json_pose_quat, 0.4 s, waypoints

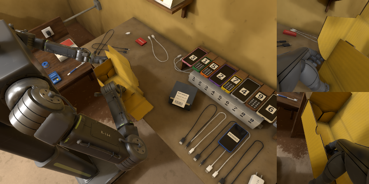R 333 -45 871, -11 -8 -99, 72 68 -14, 81, tips 13 -7 103, 17 89 104, 3 88 105, -11 90 102, -23 88 86. L 417 131 905, -2 -91 -42, -100 2 0, 56, tips 0 -9 103, 18 -77 105, 3 -77 106, -11 -77 103, -23 -77 91. Base. Camera 167 -533 1668, 29 46 -84, 77 -64 -9
{"right": {"position": [0.333, -0.045, 0.871], "rotation": [0.035, -0.394, -0.917, 0.059], "gripper": 0.081, "thumb": [0.013, -0.007, 0.103], "index": [0.017, 0.089, 0.104], "middle": [0.003, 0.088, 0.105], "ring": [-0.011, 0.090, 0.102], "little": [-0.023, 0.088, 0.086]}, "left": {"position": [0.417, 0.131, 0.905], "rotation": [0.384, 0.590, -0.602, 0.377], "gripper": 0.056, "thumb": [0.000, -0.009, 0.103], "index": [0.018, -0.077, 0.105], "middle": [0.003, -0.077, 0.106], "ring": [-0.011, -0.077, 0.103], "little": [-0.023, -0.077, 0.091]}, "base": [0.000, 0.000, 0.000]}

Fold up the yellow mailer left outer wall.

{"right": {"position": [0.330, -0.046, 0.857], "rotation": [0.054, -0.390, -0.916, 0.081], "middle": [0.009, 0.104, 0.103], "ring": [-0.011, 0.089, 0.102]}, "left": {"position": [0.416, 0.129, 0.903], "rotation": [0.356, 0.634, -0.551, 0.411], "gripper": 0.070, "thumb": [0.022, 0.006, 0.104], "index": [0.018, -0.078, 0.105], "middle": [0.003, -0.078, 0.106], "ring": [-0.011, -0.078, 0.103], "little": [-0.023, -0.079, 0.090]}}
